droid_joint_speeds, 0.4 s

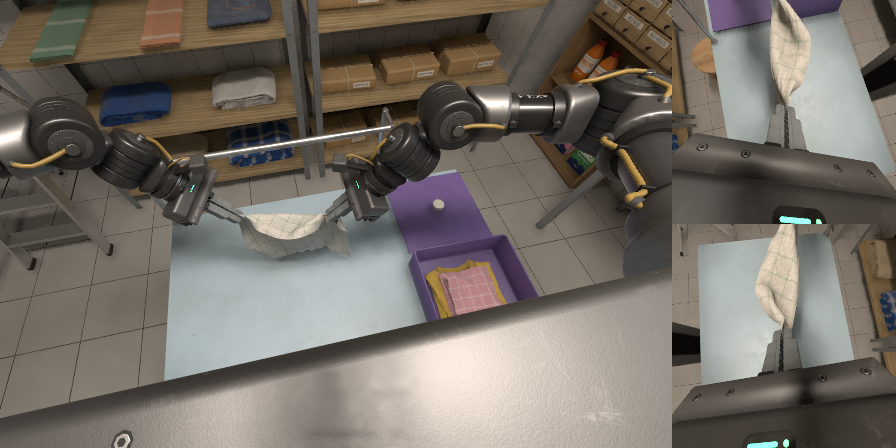R joints 72 39 -89 119 -50 -12 63, 443 -78 260, 7 59 -80, 99 7 14, 2. L joints 80 39 -96 102 -51 14 37, 480 121 261, -14 -59 -80, -91 40 -14, 3. Torso joints 937. Base. Head -12 60. Camera 116 -14 796, 49 -10 -87, -21 -98 0

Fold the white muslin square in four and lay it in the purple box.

[0.00, 0.03, 0.01, -0.02, 0.00, 0.04, -0.04, 0.96, 0.01, 0.00, -0.01, -0.05, -0.01, 0.03, -0.04, 0.95, 0.000, 0.000, 0.000, 0.000, 0.00, 0.00]
